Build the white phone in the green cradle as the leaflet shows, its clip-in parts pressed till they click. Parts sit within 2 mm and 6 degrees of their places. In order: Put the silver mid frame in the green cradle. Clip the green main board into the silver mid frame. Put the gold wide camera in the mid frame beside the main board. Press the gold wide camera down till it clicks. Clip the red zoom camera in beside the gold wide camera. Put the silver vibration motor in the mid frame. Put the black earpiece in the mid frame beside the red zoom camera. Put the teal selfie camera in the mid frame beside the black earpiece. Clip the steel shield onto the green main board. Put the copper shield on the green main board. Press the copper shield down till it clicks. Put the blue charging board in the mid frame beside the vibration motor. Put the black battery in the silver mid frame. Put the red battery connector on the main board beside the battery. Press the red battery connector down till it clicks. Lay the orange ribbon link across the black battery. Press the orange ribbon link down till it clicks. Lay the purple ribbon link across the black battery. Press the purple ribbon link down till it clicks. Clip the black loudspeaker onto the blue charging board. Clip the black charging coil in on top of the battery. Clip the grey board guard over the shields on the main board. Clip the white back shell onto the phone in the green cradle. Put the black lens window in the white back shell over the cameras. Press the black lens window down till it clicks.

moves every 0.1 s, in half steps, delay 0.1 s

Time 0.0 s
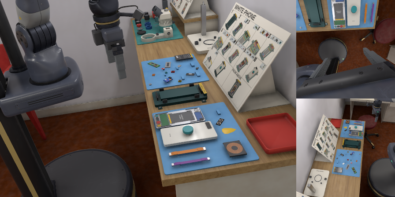C533 R469594425499600500535501406110e412493472

hold
B503496494
B510487480
B519475463
B526465449
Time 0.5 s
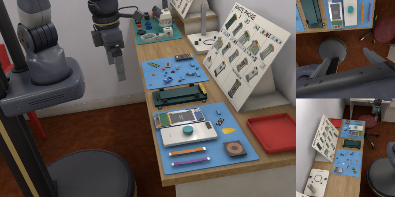C533 R470593420499600500531500405110e414493470

B529460441
B528460442
B524466450
B518475463
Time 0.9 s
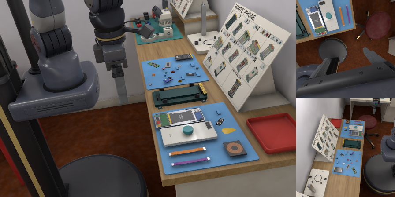C533 R475594392499600501515501401110e428493452

B508489482
hold
hold
hold
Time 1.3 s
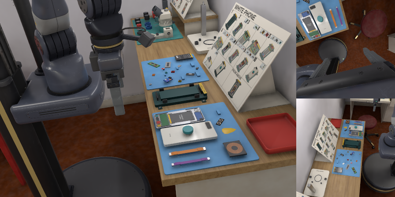C533 R474594385499600501510501400110e432493444

hold
R510506508500508500460
R522514519500520500460
R540524530500538500460
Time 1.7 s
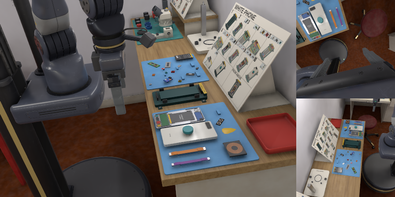C533 R475594385499600501507501400106e432493444

R554532540500554500460
R567540551502560499460
R577548559501562497500
R584552561499562498500
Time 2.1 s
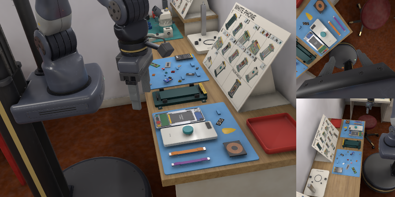C533 R489603395499600501466500406066e438495444

R585556563502562499500
R585558563502562499500
R582562560501562497500
R574566554501562497500
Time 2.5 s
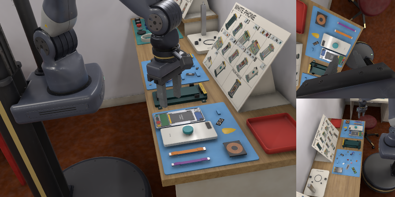C533 R507615409499600500427500431048e452500443

R559564544501562497500
R542560532500564500500
R525552519500560500500
R510538508501544497500
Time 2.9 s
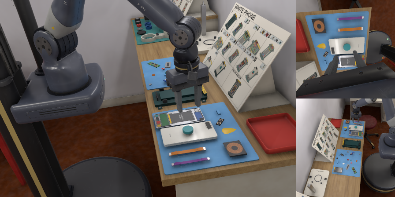C533 R519629417499600500404499472048e466508443

R501524502501526497500
R500512500500512500500
R500504500500504500500
hold
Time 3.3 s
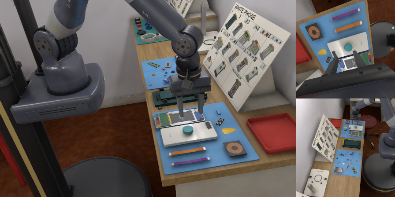C533 R520634418500600500401500489048e469511442

R497500499
hold
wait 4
R497498499
hold
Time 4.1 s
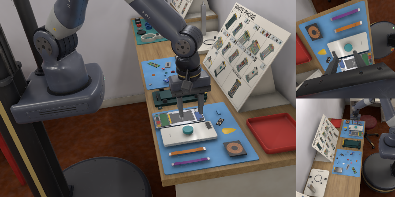C533 R519634418500600500401500489048e470511442

hold
hold
R494508499
R491518497
R488530496
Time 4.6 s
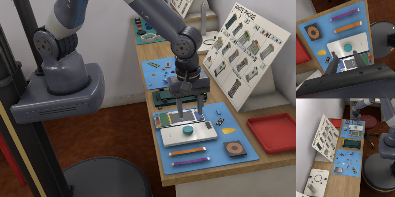C533 R519635417500600500401500489048e470511441

R488536496500500500495
R489538495
R492542496
R496534498
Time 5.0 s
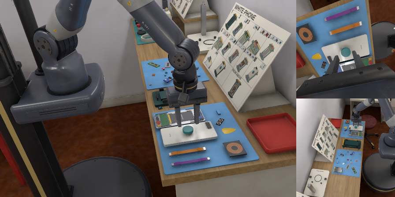C533 R516643416500600500401500489043e473514439

R497526499
R500516500
R500510500
hold
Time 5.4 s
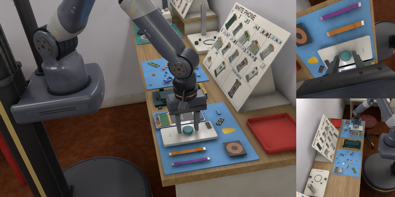C533 R516649416500600500401500489043e476518437

R498498501
R498496501500498500487
hold
hold
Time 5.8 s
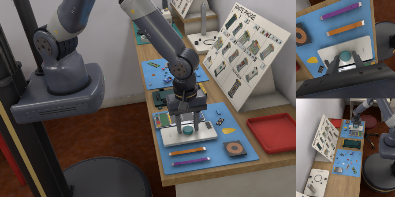C533 R516649416500600500401500488038e476518437

hold
hold
R498500501500500500496
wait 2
R499496498
R499494496
R500496493
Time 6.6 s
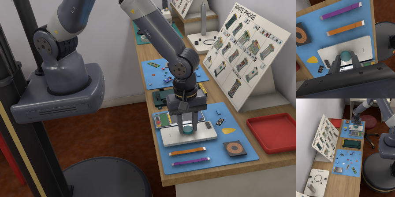C533 R516649416500600500401500488033e476518437

R500498490
R500502490
hold
R499502498
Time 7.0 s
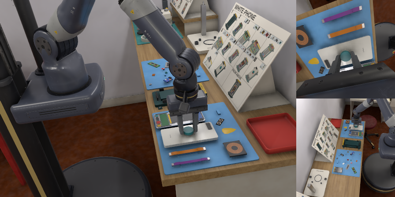C533 R517648414500600500401500488033e476519436

hold
hold
R498500501499500498510
hold
hold
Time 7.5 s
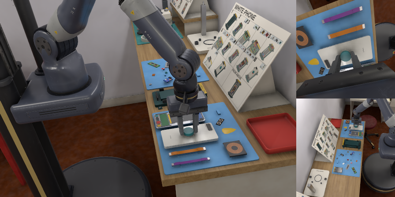C533 R517649414500600500401500488034e476519436

hold
R499496498
R499482498
R498468501500504500500
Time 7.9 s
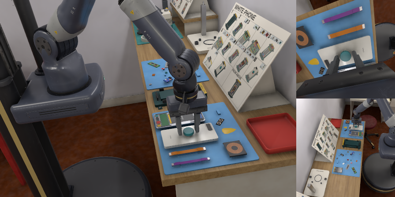C533 R517648414500600500401500488043e475519436

R496464512500514500500
R493472525502528499540
R489480544502554499540
R486490561501576502540
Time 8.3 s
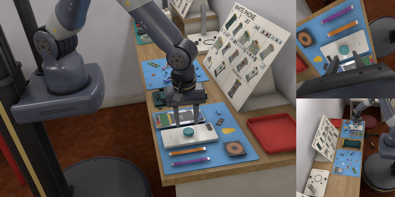C533 R516642418501600500400501504050e472514439

R481496571501586502540
R481502571502588499533
R483512563502590499500
R486520551502590499500
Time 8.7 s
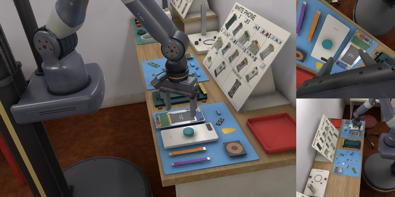C533 R513641431500600500418500557081e471510447

R491526533500590500500
R496526515500586500500
R498520504502564499500
R498510501502538499500
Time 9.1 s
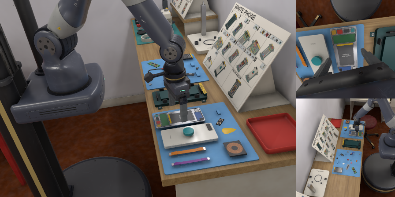C533 R511647438500600499476501597096e474512450

R498506501500518500500
hold
hold
R499500498500500500500
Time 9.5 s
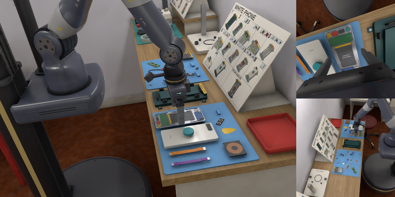C533 R511648439500600499489501599096e475513450

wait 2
R499506498500500500494
R501514497
R501522497
R502526499
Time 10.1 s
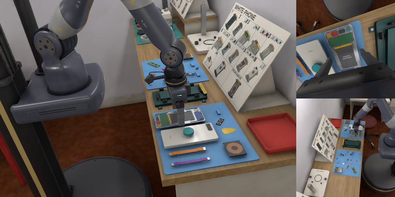C533 R511650438500600499489501599090e477514449

R500522500
R500514500
hold
hold
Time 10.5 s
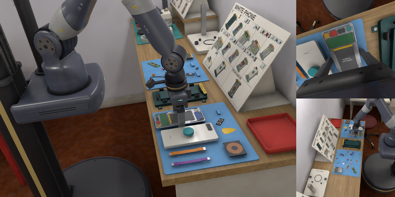C533 R511654438500600500489500599090e479517448

R500500500
R500498500
R498496501
hold
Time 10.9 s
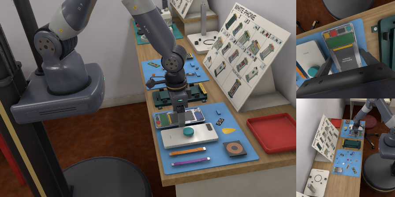C533 R511654438500600500489500599090e479517448

R499498498
hold
R499500498502500499482
hold
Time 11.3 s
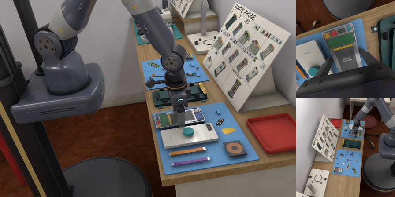C533 R511654438500600499489501599090e479517448

hold
R498498501
hold
hold
R500498500500500500490
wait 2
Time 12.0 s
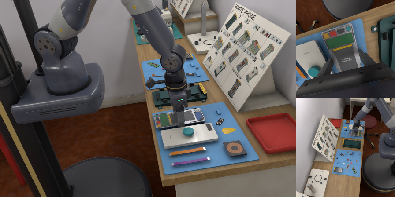C533 R511654438500600500489500599079e479517448

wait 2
R497488499
R497478499500498500500
R498472501500488500500
R499470503500474500500
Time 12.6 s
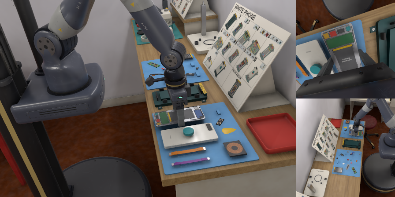C533 R511651438500600500487500599079e478516448

R500468510498448501500
R500466522498426501500
R502468535500416500500
R503474547500416500500
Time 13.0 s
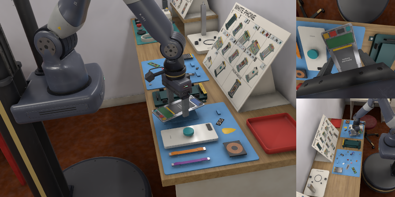C533 R511645441500600499453501588079e473511452

R504482555500414500500
R504488558500414500500
R504494558500416500500
R504498558500416500500
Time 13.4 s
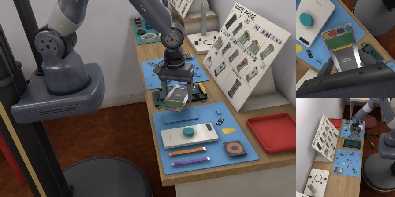C533 R512641454500600499406500535079e471508459

R505500560500416500500
R504500558501416502500
R503504557501414502500
R504508551502416499500
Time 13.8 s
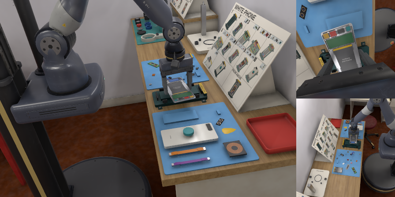C533 R514641466500600500404499471079e472508466

R505510545502414499500
R503514537500414500500
R500518524500416500500
R500520514500414500500
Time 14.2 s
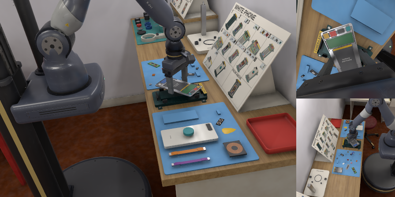C533 R514644475500600500435500424079e474510472

R499516506500414500500
R498510501500420500500
R499506498499440498500
R499504498499462498500
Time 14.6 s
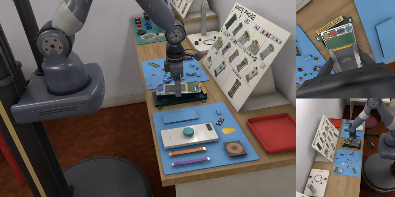C533 R515648477499600500498500400079e477513473

R497502499500482500500
hold
R499498498500500500500
hold
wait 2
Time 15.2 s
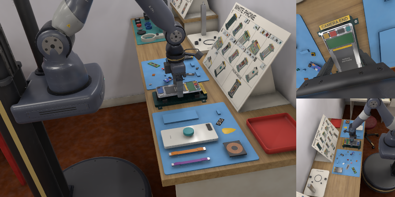C533 R515648477500600500510500401079e477513473

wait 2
R500504500500498500500
R498510501
R498510501
R500506500
R499504498
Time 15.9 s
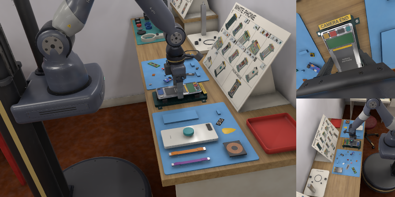C533 R514650477499600500511500401079e479514474

R499506498
R499508498
R497512499
R497516499
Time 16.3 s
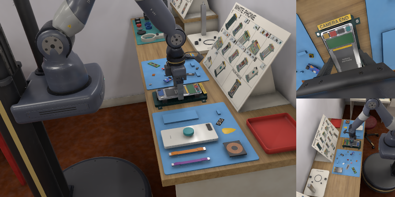C533 R515651477499600500511500401079e480515474

R497520499
R497520499
R497518499
R497510499
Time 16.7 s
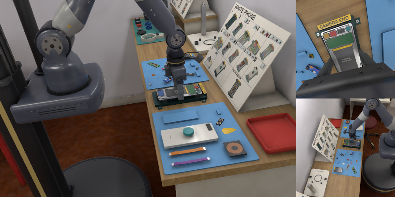C533 R515651477500600500511500401079e480516474

R497502499
R497500499
hold
hold
R497500499500500500510
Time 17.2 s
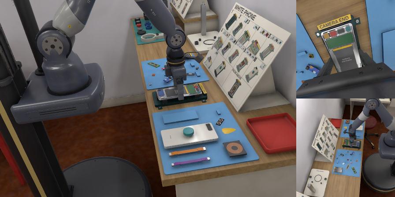C533 R515651477500600500511500401079e480515474

R497500499500500500509
hold
hold
R500492500
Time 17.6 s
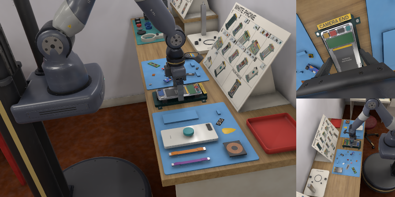C533 R515652477500600500511500401088e480515474

R500482500
R496472505500502500500
R492460513500508500500
R488458535500516500460
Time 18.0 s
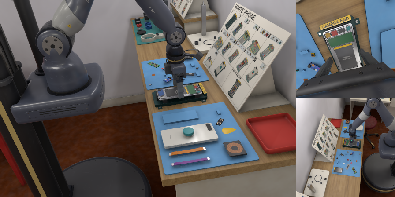C533 R514648478500600500510500401088e477513474

R478468566502526499460
R471480593502532499460
R466490609501534502462
R465496614501534502500
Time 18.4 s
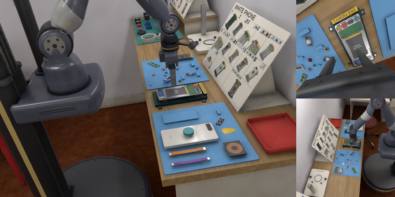C533 R510641491500600500493500400066e470508481

R463500613503534501500
R463500615503534501500
R464498617503534501500
R463498615501534502500
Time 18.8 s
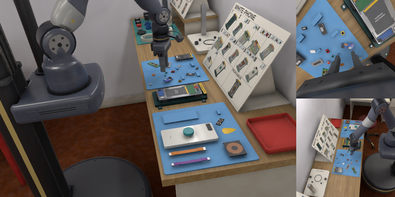C533 R503641516500600500467500406037e465509495

R463500615501536502500
R465504611502536499500
R468510602502534499500
R475520580503534501500
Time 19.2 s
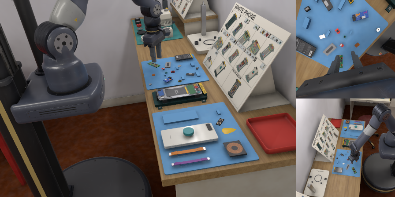C533 R495641541500600499443500418037e460512509

R483532556503534501500
R490534531503528501500
R495528513501520502500
R498518501500512500500
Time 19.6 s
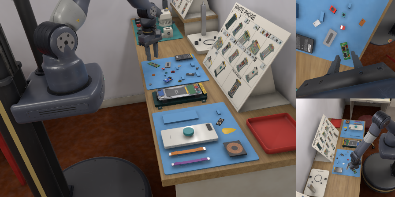C533 R491647554500600500425500433037e459518518

R499508498
R499502498
hold
hold
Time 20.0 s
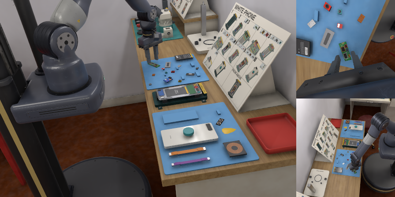C533 R491650555500600500422500437037e460520520

hold
hold
hold
R502498496
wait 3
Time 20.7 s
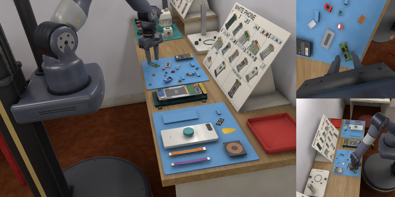C533 R491650554500600500422500437037e461520519

R501510494500500500494
R505522489
R503520491
R499510496
R499506498
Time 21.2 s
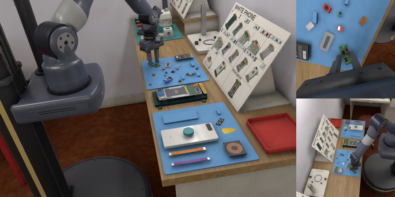C533 R492653553500600500422500437031e462522520

R499506498
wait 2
R499498498
R499496498
hold
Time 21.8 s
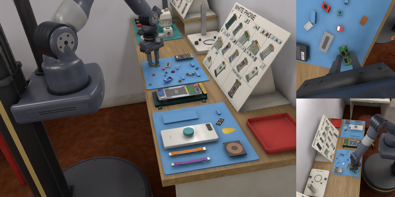C533 R492654553500600500422500437031e463523520

hold
R499498498500498500489
hold
hold
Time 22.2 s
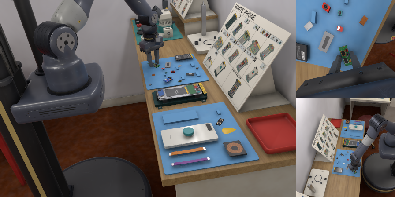C533 R492654553500600500422500437028e463523520

hold
hold
R499498498502500499494
hold
hold
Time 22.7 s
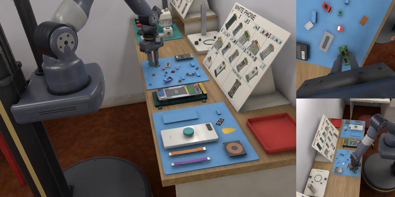C533 R492654553501600500423501437024e462522520

hold
R499488498
R501476497
R503462493501504502500
R507452483501508502500
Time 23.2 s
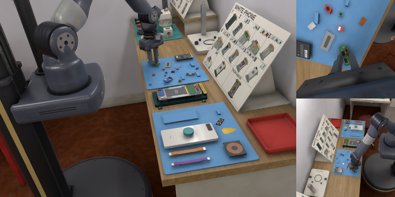C533 R492651553501600500422501437024e462521519

R520452455498512501500
R532460427498516501500
R542476406500518500500
R550488393499520498500
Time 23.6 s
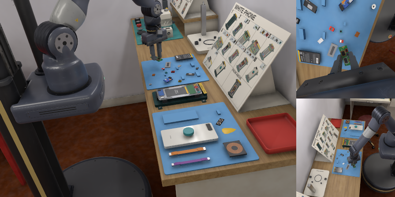C533 R497642542500600500416500445024e461514510

R552496389499520498500
R552498389499520498500
R553500386499520498500
R552500389498520501500
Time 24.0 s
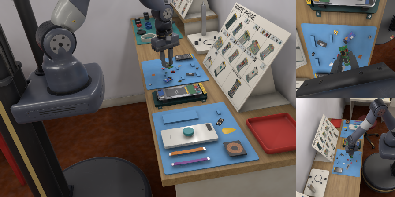C533 R509641518500600500409500459024e467511497

R552500389498520501500
R552500389499520498500
R547502395499520498500
R543504407499518498500
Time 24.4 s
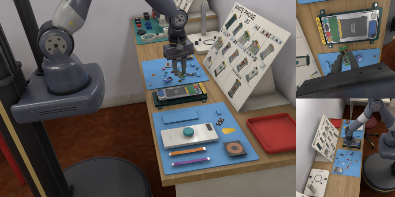C533 R520641494500600500404500473024e473511484

R534508426499518498500
R526514443497518499500
R515518465498514501500
R505516487500510500500
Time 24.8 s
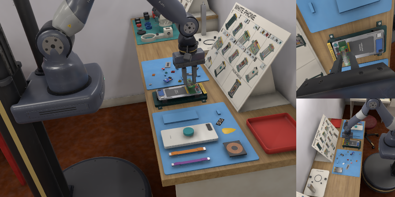C533 R527644479500600500401500486024e479514475

R502512496
R499506498
hold
hold
